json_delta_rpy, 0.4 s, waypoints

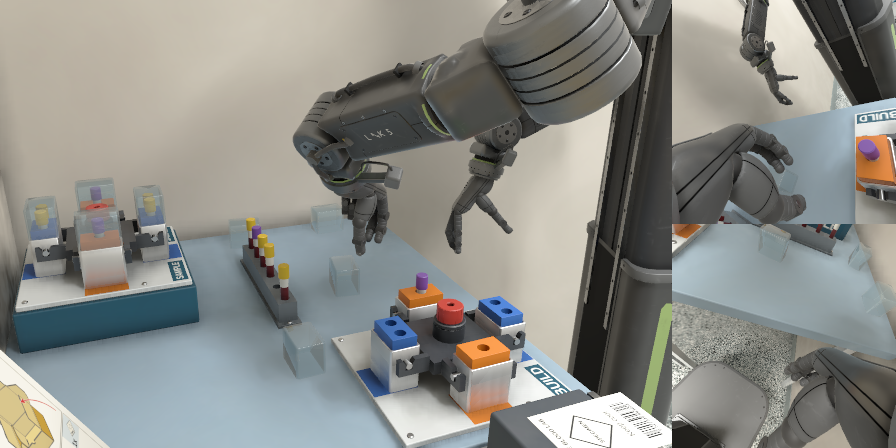R 119 -128 838, -39 22 -90, 92 1 -39, 81, tips 13 -10 103, 18 89 104, 3 90 105, -11 90 102, -24 88 86. L 346 159 953, 2 -4 -100, 41 91 -3, 32, tips 13 -17 104, 21 -61 105, 5 -61 105, -8 -35 51, -18 -33 46. Base. Camera 383 956 1287, 1 -93 -36, -100 -1 0

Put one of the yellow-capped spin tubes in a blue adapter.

{"right": {"position": {"x": 0.6, "y": -0.6, "z": -0.2}, "rotation": {"roll": 0.1, "pitch": 0.0, "yaw": 0.0}, "thumb": {"thumb_x": -0.1, "thumb_y": 0.0, "thumb_z": 0.0}}, "left": {"position": {"x": 145.6, "y": -93.1, "z": -14.5}, "rotation": {"roll": 1.7, "pitch": 0.9, "yaw": 0.3}, "thumb": {"thumb_x": 0.1, "thumb_y": -0.3, "thumb_z": 0.3}, "index": {"index_x": -1.0, "index_y": 0.0, "index_z": 0.0}, "middle": {"middle_x": 0.0, "middle_y": -0.3, "middle_z": 0.0}, "ring": {"ring_x": 0.0, "ring_y": 0.7, "ring_z": 4.9}, "little": {"little_x": 1.0, "little_y": -0.1, "little_z": 3.8}}}
